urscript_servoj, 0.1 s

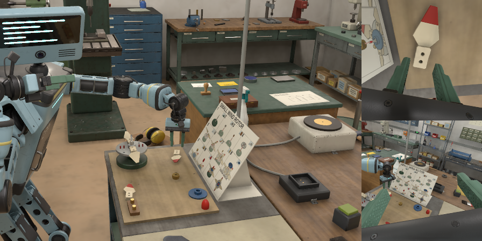R joints 48 69 58 121 -64 85 -17, 286 -408 548, 79 61 -7, 58 -70 42, 110. L joints 103 19 -83 54 -99 89 -59, 638 182 71, -1 0 -100, -100 7 1, 38. Torso joints 450. Base. Camera 610 -1607 933, 2 92 -38, 100 -1 3
servoj([0.8312, 1.1985, 1.0070, 2.1043, -1.1151, 1.4845, -0.2883]) # right
rq_move(0) # right
servoj([1.7938, 0.3349, -1.4504, 0.9484, -1.7195, 1.5495, -1.0378]) # left
rq_move(167) # left
set_torso([0.450])
set_base([0.000, 0.000, 0.0000])

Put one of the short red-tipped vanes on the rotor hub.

servoj([1.7860, 0.3370, -1.4537, 0.9537, -1.7264, 1.5377, -1.0289]) # left
